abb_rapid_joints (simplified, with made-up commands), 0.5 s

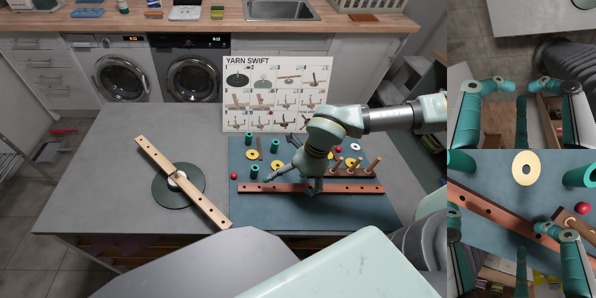R joints 92 79 -120 128 -131 81 -36, 316 -383 61, -1 0 -100, -41 -91 0, 97, tips 0 -105 133, 28 16 147, -28 16 146. L joints 120 65 -106 123 -110 114 -70, 382 318 295, 0 0 -100, 3 -100 0, 22, tips 0 19 133, 17 -10 133, -16 -10 133. Torso joints 446. Base. Head -24 50. Camera 95 -32 627, 59 -26 -77, -40 -92 0
T_ROB_R: MoveAbsJ [92.1,78.6,-119.9,128.3,-130.6,80.8,-35.9], v10, fine, tool0;
T_ROB_R: g_MoveTo 97.2;
T_ROB_R: Set_thumb [0.0,-105.5,133.2];
T_ROB_R: Set_index [27.9,16.1,146.7];
T_ROB_R: Set_middle [-27.8,16.3,146.3];
T_ROB_L: MoveAbsJ [120.4,64.7,-105.6,122.5,-110.5,114.1,-69.6], v10, fine, tool0;
T_ROB_L: g_MoveTo 22.3;
T_ROB_L: Set_thumb [0.0,18.9,132.8];
T_ROB_L: Set_index [17.0,-9.7,132.8];
T_ROB_L: Set_middle [-16.4,-9.5,132.9];
Set_torso [446.1];
Set_base [0.0,0.0,0.0];
Set_head [-23.6,49.9];

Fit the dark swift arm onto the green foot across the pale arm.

T_ROB_R: MoveAbsJ [92.0,78.5,-119.8,128.6,-130.9,81.0,-35.5], v10, fine, tool0;
T_ROB_R: g_MoveTo 97.1;
T_ROB_R: Set_thumb [0.0,-105.1,133.5];
T_ROB_R: Set_index [27.9,15.9,146.1];
T_ROB_R: Set_middle [-27.8,16.4,146.3];
T_ROB_L: MoveAbsJ [120.4,64.7,-105.5,122.6,-110.5,114.1,-69.6], v10, fine, tool0;
T_ROB_L: g_MoveTo 22.4;
T_ROB_L: Set_thumb [0.0,19.4,133.1];
T_ROB_L: Set_index [16.9,-9.5,132.7];
T_ROB_L: Set_middle [-16.3,-10.1,133.2];
Set_base [-0.1,0.0,0.0];
